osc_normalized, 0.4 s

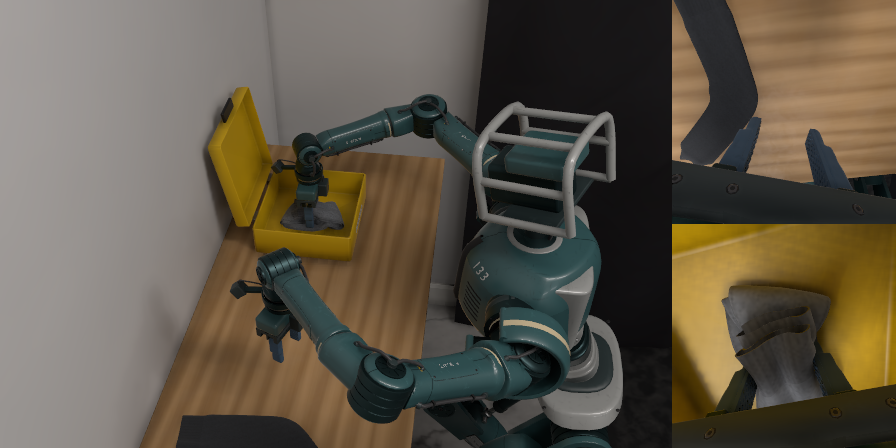R 535 -340 24, -1 0 -100, 1 -100 0, 53. L 474 192 167, 0 0 -100, -36 -93 0, 50. Base. Camera 182 1123 1355, 14 -73 -67, -99 -17 -3

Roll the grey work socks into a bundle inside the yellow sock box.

[-0.001, 0.000, 0.015, 0.000, 0.000, 0.000, -0.19, 0.000, 0.000, 0.000, 0.000, 0.000, 0.000, 0.09, 0.000, 0.000, 0.000]
